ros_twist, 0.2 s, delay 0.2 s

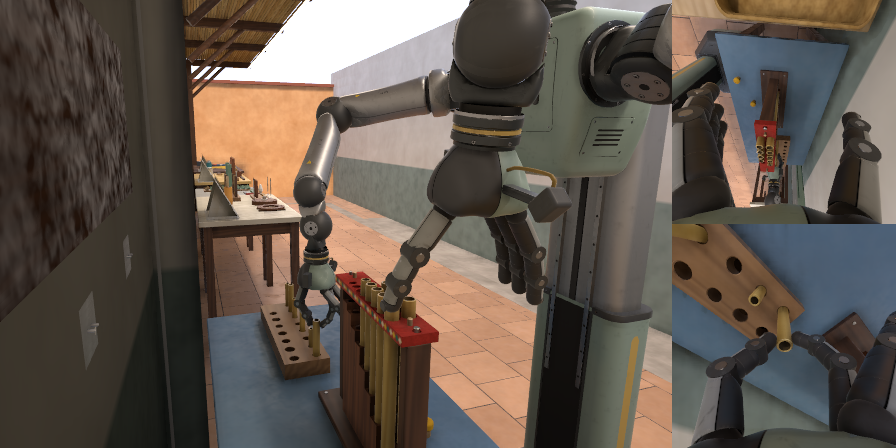R 464 -238 130, 0 1 -100, -76 66 0, 14, tips 0 -17 145, 23 102 130, 0 15 146, -23 101 131. L 475 355 416, -1 -17 -99, 100 -1 -1, 126, tips 0 76 145, 23 -74 147, 0 -74 147, -23 -74 147. Base. Camera 728 721 567, -30 -93 -20, -95 31 0

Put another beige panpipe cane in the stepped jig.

right_twist: {linear: {x: 0.002, y: -0.001, z: 0.051}, angular: {x: 0.00, y: 0.00, z: 0.00}}
right_gripper: {position: 0.000}
right_thumb: {thumb_x: 0.000, thumb_y: 0.006, thumb_z: -0.002}
right_index: {index_x: 0.000, index_y: -0.021, index_z: 0.019}
right_middle: {middle_x: 0.000, middle_y: -0.007, middle_z: -0.004}
right_ring: {ring_x: 0.000, ring_y: -0.009, ring_z: 0.007}
left_twist: {linear: {x: 0.000, y: 0.000, z: 0.000}, angular: {x: 0.00, y: 0.00, z: 0.00}}
left_gripper: {position: 0.126}
left_thumb: {thumb_x: 0.000, thumb_y: 0.000, thumb_z: 0.000}
left_index: {index_x: 0.000, index_y: 0.000, index_z: 0.000}
left_middle: {middle_x: 0.000, middle_y: 0.000, middle_z: 0.000}
left_ring: {ring_x: 0.000, ring_y: 0.000, ring_z: 0.000}
cmd_vel: {linear: {x: 0.000, y: 0.000}, angular: {z: 0.00}}
